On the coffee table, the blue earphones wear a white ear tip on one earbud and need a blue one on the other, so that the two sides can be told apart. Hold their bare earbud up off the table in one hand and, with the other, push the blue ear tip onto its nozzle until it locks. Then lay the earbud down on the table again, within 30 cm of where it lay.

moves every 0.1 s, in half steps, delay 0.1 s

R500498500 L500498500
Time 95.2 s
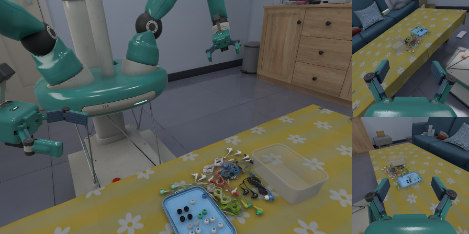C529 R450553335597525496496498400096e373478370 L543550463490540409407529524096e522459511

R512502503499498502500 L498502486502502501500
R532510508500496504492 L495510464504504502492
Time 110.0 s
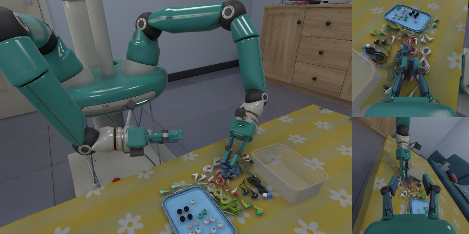C529 R495585377597512519522438425060e413510362 L533609379451557434420500560012e545514449

L501462503
L504452506
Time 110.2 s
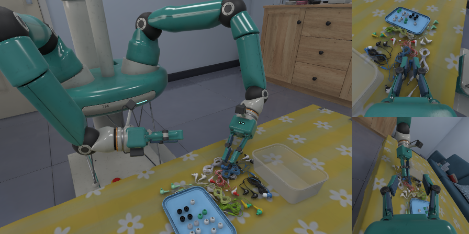C529 R495585377597512519522438425060e413510362 L533606379451557434420500560012e545511449

L508448511500500500523
L513450519
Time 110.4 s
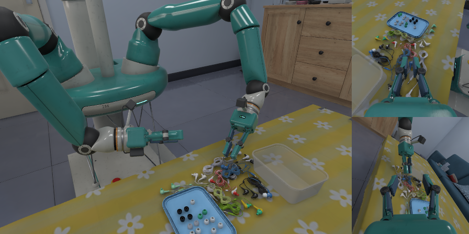C529 R495585377597512519522438425060e413510362 L534601380451557434420501560012e545507451

L520456529500500500540
L522466532500500500540
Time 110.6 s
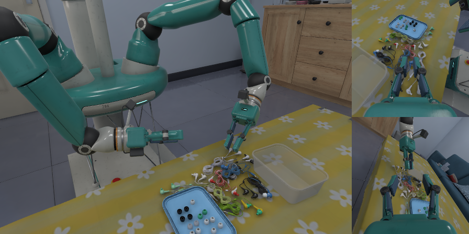C529 R495585377597512519522438425060e413510362 L536596382451557434420501560019e545502453

L521476530500502500536
L518486524
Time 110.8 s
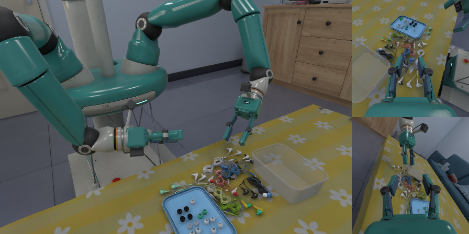C529 R495584377597512519522438425060e413510362 L538593386451557434420501560044e545499456

L514490518
L507494510
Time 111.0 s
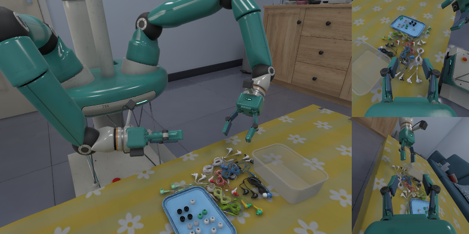C529 R495585377597512519522438425060e413510362 L540591388451557434420501560060e546498458

hold
hold
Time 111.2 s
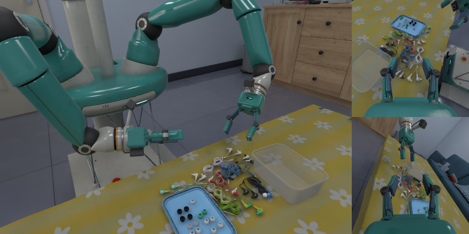C529 R495584377597512519522438425060e413510362 L541591389451557434420501560060e546497459

hold
hold
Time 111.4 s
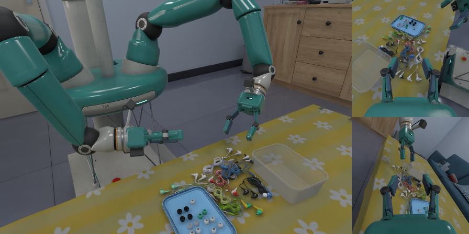C529 R495584377597512519522438425060e413510362 L541591389451557434420501560060e546497459

hold
hold
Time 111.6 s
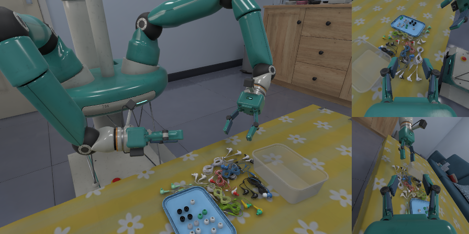C529 R495584377597512519522438425060e413510362 L541591389451557434420501560060e546498459

hold
hold
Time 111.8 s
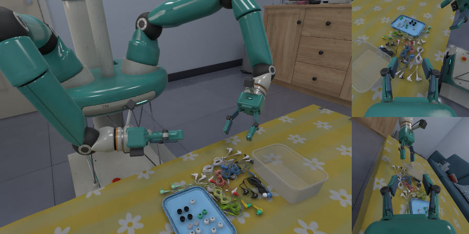C529 R495584377597512519522438425060e413510362 L541591389451557434420501560060e546498459

done
